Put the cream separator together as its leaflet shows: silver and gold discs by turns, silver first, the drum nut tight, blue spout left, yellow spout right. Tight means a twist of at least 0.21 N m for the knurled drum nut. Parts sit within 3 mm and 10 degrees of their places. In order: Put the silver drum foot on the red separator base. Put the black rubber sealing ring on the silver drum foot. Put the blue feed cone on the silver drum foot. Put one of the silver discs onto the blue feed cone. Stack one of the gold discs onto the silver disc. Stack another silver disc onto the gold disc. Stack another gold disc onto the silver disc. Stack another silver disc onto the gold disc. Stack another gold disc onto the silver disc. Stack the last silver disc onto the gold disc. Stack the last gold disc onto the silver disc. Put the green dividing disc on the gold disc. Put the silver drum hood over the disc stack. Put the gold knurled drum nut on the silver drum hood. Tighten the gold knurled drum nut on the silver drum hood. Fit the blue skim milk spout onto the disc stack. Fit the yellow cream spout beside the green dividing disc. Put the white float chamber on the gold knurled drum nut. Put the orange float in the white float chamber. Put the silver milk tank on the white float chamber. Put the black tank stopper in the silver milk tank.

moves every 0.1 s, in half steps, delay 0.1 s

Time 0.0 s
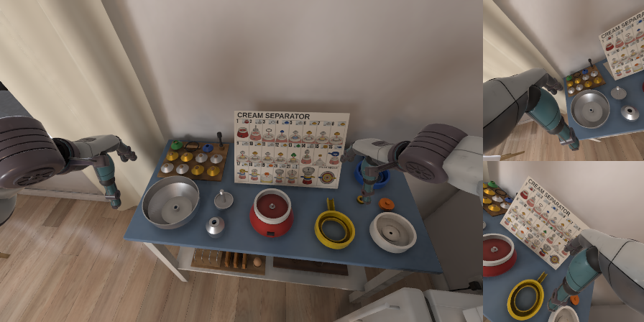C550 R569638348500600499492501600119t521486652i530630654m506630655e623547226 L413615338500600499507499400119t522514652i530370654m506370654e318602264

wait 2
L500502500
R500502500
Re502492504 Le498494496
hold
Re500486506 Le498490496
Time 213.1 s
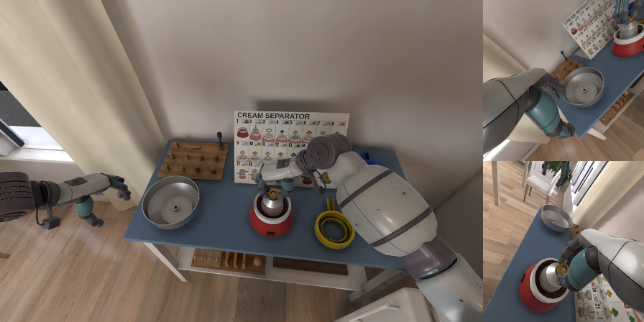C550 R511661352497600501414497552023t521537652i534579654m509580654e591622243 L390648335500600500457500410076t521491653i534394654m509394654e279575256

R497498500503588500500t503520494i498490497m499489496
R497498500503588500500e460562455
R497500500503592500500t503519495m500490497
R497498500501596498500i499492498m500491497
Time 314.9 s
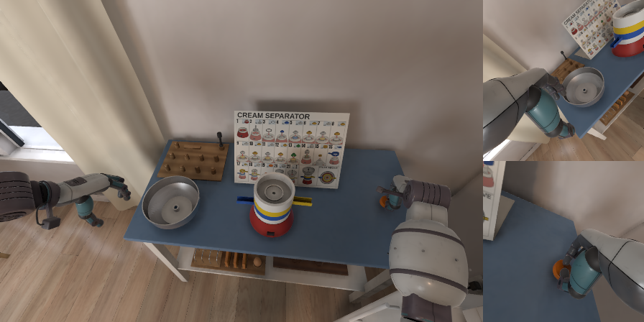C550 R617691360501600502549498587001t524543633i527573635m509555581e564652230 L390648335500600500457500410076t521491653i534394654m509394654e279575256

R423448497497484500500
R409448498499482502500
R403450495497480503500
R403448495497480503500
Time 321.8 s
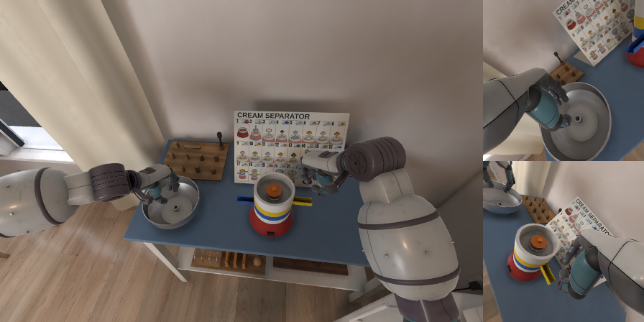C550 R544648349500600499451501587004t524541633i527576635m509554592e576642229 L421671360500600501465501406032t521468653i534416655m509416654e306598288

R570502489501484498500e522480484
R546498495501490498500
R521502497500494500500
R506500500 L500500500
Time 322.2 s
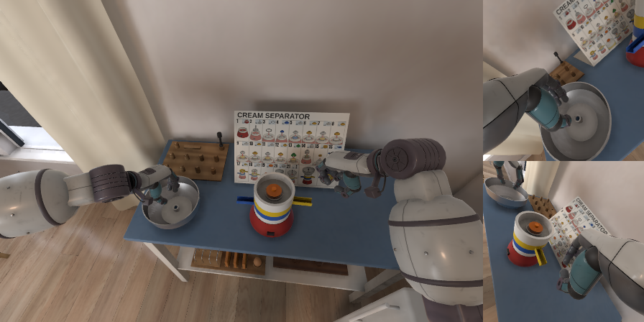C550 R555648348500600500443500582004t524541633i527576635m509554592e579639226 L421671360500600501465502407032t521468653i534416655m509416654e306598288

R500500500
hold
hold
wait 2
L500512500
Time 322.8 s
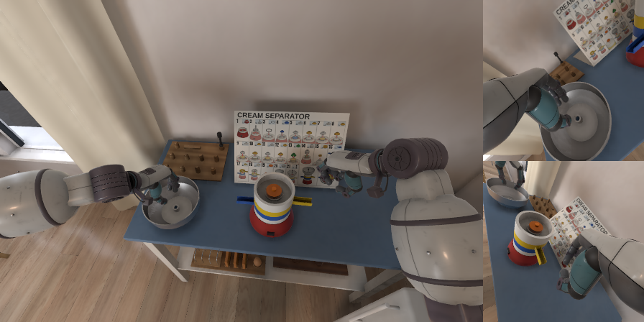C550 R555648348500600500443500582004t524541633i527576635m509554592e579639226 L421671360500600502465502407032t521468653i534416655m509416654e306598288

L500526500
L500542500
L500552500e508520497
L498556499e508520497
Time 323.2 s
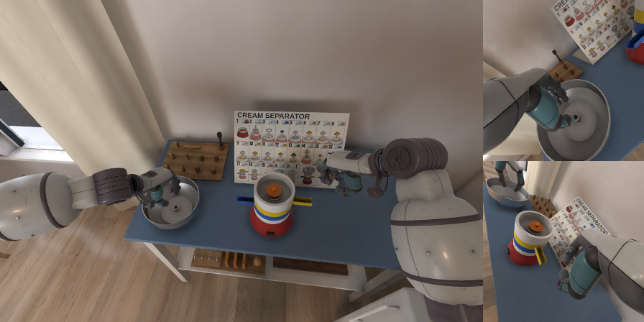C550 R555648348500600500443500582004t524541633i527576635m509554592e579639226 L421676360500600501465501407032t521468653i534416655m509416654e307601288

L500554500e508522494
L498552499
L498548499
L500538500
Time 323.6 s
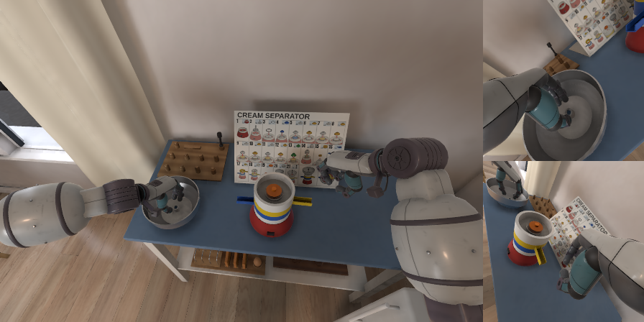C550 R555648348500600500443500582004t524541633i527576635m509554592e579639226 L421689360500600501465501407032t521468653i534416655m509416654e310607286

L500530500
L500516500
hold
hold
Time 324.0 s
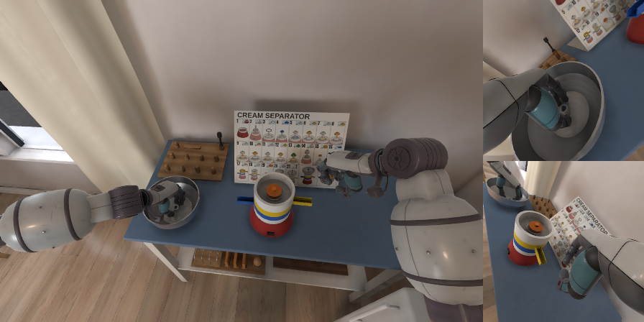C550 R555648348500600500443500582004t524541633i527576635m509554592e579639226 L421695360500600501465502407032t521468653i534416655m509416654e310609285

hold
L500500500t500497500i500503500m500503500
Lt500495500i500505500m500505500
Lt500495500i500505500
Lt500496500i500505500m500505500
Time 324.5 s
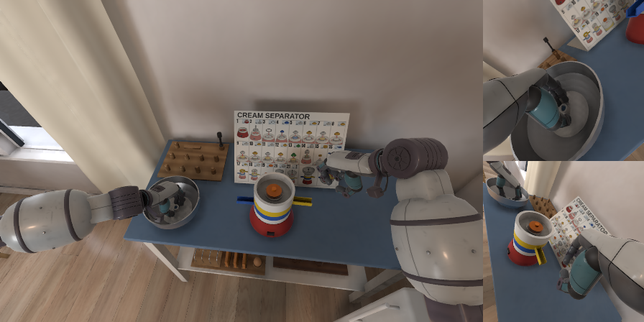C550 R555648348500600500443500582004t524541633i527576635m509554592e579639226 L421695360501600501465502406025t521465653i534420655m509419654e310609285

Lt500496500i500505500m500505500
Lt500496500i500505500m500505500
Lt500496500i500501500m500505500
Lt500496499i500502499m500502499
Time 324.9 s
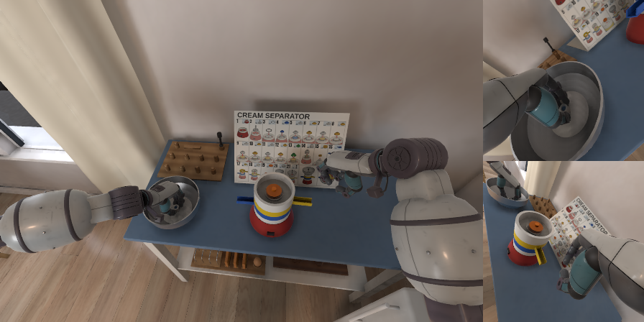C550 R555648348500600500443500582004t524541633i527576635m509554592e579639226 L421695360501600502465502406017t522461653i534424655m509424655e310609286

Lt501487496i499507498m499506497
Lt502482494i498509497m499508496
hold
Lt502482494i498509497m499509496
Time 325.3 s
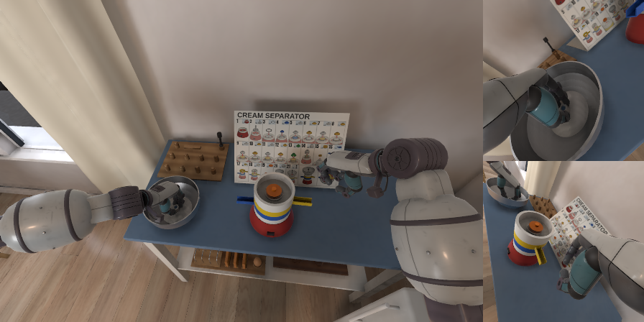C550 R555648348500600500443500582004t524541633i527576635m509554592e579639226 L421695360501600502465502407013t522458653i533426654m509425654e310609285

hold
Lt502482494
Li499510497m500509496
L500490500t502481494
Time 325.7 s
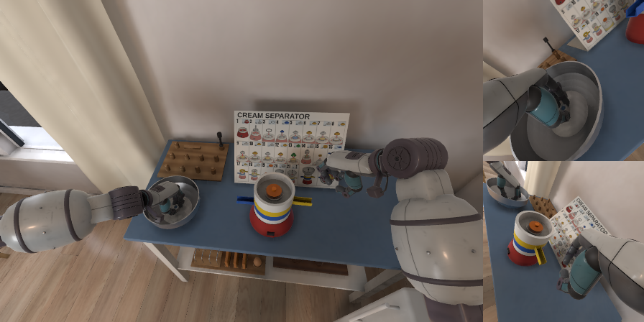C550 R555648348500600500443500582004t524541633i527576635m509554592e579639226 L421695360501600502465502407012t522458653i533426654m508425654e310609285

L500474500t502481493
L502448501t502479492i498510496m500510495e489472509
L502422501i497511496m500511495e485460514
L500404500e484452512
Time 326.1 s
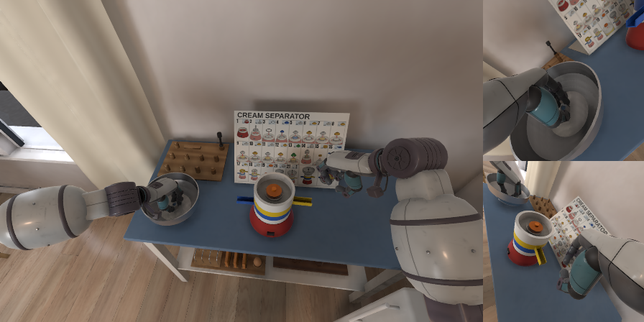C550 R555648348500600500443500582004t524541633i527576635m509554592e579639226 L421685360501600502465502406011t522457652i534426654m509425654e308604287

L501396498e484450512
L507392498e490450518
L518394497e499456523
L537400497e514462533
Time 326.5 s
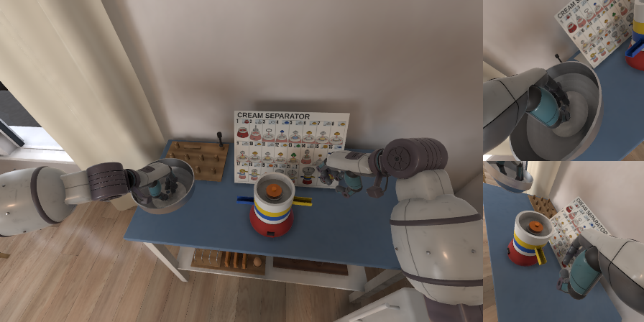C550 R555648348500600500443500582004t524541633i527576635m509554592e579639226 L422663360501600502465502406012t522457652i533426654m509425654e306595290

L558410495e533470545
L577430490e552484556
L591450489e568496559
L601468487e581506560
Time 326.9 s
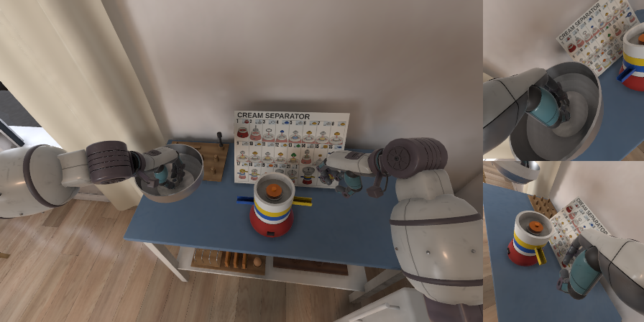C550 R555648348500600500443500582004t524541633i527576635m509554592e579639226 L437648358500600501465501407012t522457652i533426654m509425654e316591301

L606478488t500479493e588508558
L607488487500500500500e593512555
L607490487e595512549
L605490486e597510544
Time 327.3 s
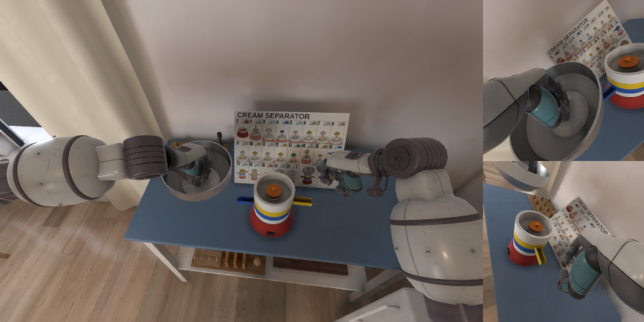C550 R555648348500600500443500582004t524541633i527576635m509554592e579639226 L460645356500600501465501406012t522458652i533426654m509425654e335593313

L607490484e599508541
L605492486e602508536
L605488486e601506530
L605488486e604502524
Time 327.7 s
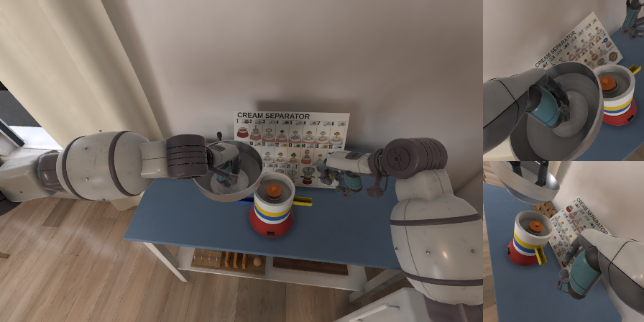C550 R555648348500600500443500582004t524541633i527576635m509554592e579639226 L483643354500600501465501406012t522458652i533426654m509425654e357595321

L605492486e605502520
L603492486e600500516
L597494486e596500509
L579500489e577504503
